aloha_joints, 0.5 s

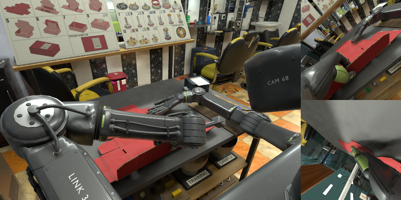R joints 63 31 -47 51 138 -62 104, 677 -138 965, 33 76 55, 10 56 -83, 27, tips 55 104 74, 27 141 100, 4 152 104, -18 144 99, -40 123 85. L joints 119 20 -97 134 65 -85 111, 367 -9 940, 16 -7 -98, -98 14 -17, 0, tips 17 -40 123, 22 -53 125, 4 -51 123, -12 -48 121, -27 -50 108. Torso joints 285. Base. Camera 11 252 1366, 77 -41 -49, -49 -87 -3
[2.069, 0.346, -1.694, 2.338, 1.141, -1.490, 1.932, 0.00, 0.017, -0.040, 0.123, 0.022, -0.053, 0.125, 0.004, -0.051, 0.123, -0.012, -0.048, 0.121, -0.027, -0.050, 0.108, 1.099, 0.544, -0.813, 0.899, 2.403, -1.083, 1.822, 0.29, 0.055, 0.104, 0.074, 0.027, 0.141, 0.100, 0.004, 0.152, 0.104, -0.018, 0.144, 0.099, -0.040, 0.123, 0.085, 0.285, 0.000, 0.000, 0.000]

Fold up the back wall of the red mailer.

[2.005, 0.241, -1.794, 2.352, 1.017, -1.558, 2.042, 0.00, 0.016, -0.065, 0.111, 0.020, -0.040, 0.119, 0.004, -0.045, 0.120, -0.011, -0.045, 0.120, -0.026, -0.050, 0.109, 1.101, 0.544, -0.814, 0.898, 2.402, -1.083, 1.825, 0.30, 0.056, 0.104, 0.074, 0.026, 0.143, 0.096, 0.004, 0.154, 0.100, -0.018, 0.146, 0.097, -0.040, 0.123, 0.085, 0.285, 0.000, 0.000, 0.000]
